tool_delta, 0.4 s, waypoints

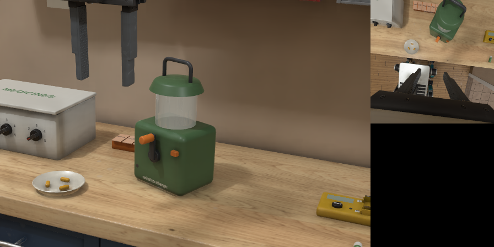R -122 226 909, 2 100 4, 93 -1 -38, 73. Camera 497, 1 32 95, 100 -4 0

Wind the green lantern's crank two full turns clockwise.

R526493563494533514462
